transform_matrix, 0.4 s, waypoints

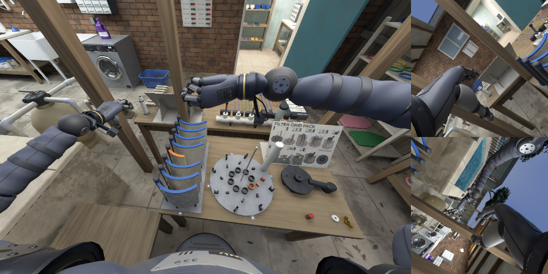R 496 55 1362, 73 65 -19, -67 73 -8, 34, tips 15 22 124, 24 71 125, 6 71 125, -10 41 66, -21 39 60. L 597 399 1153, 49 9 -87, -85 28 -45, 96, tips 15 12 123, 21 -106 124, 4 -106 125, -13 -107 122, -28 -104 102. Base. Head 3 49. Camera 128 4 1578, 65 3 -76, 5 -100 0
right matrix: -0.084 -0.675 0.733 0.496 -0.190 0.733 0.653 0.055 -0.978 -0.085 -0.190 1.362; gripper: 0.034; thumb: 0.015 0.022 0.124; index: 0.024 0.071 0.125; middle: 0.006 0.071 0.125; ring: -0.010 0.041 0.066; little: -0.021 0.039 0.060
left matrix: -0.200 -0.847 0.493 0.597 -0.957 0.278 0.088 0.399 -0.211 -0.454 -0.866 1.153; gripper: 0.096; thumb: 0.015 0.012 0.123; index: 0.021 -0.106 0.124; middle: 0.004 -0.106 0.125; ring: -0.013 -0.107 0.122; little: -0.028 -0.104 0.102
base: 0.000 0.000 0.000
head: 0.046 0.858

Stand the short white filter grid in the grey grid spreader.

right matrix: -0.453 -0.477 0.753 0.507 0.104 0.811 0.576 0.076 -0.885 0.340 -0.318 1.340; ring: -0.010 0.040 0.066; little: -0.021 0.040 0.060
left matrix: -0.201 -0.847 0.493 0.597 -0.957 0.278 0.088 0.399 -0.211 -0.454 -0.866 1.154
